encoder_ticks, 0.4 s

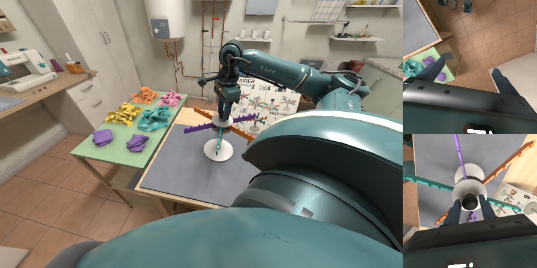R joints 54 84 -41 115 -88 103 -37, 358 -411 242, 0 0 -100, 92 -40 0, 42. L joints -26 141 59 89 -44 106 -137, 387 228 506, 0 0 -100, 0 100 0, 110. Torso joints 450. Base. Head -42 44. Camera 90 -55 552, 54 -48 -69, -67 -74 0
2658,3009,1582,3358,1049,3220,1627,42,1755,3652,2720,3057,1550,3256,487,110,450,0,0,2048,1571,2549

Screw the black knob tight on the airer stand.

2658,3009,1582,3358,1049,3220,1633,0,1755,3652,2720,3057,1550,3256,487,110,450,0,0,2048,1572,2548
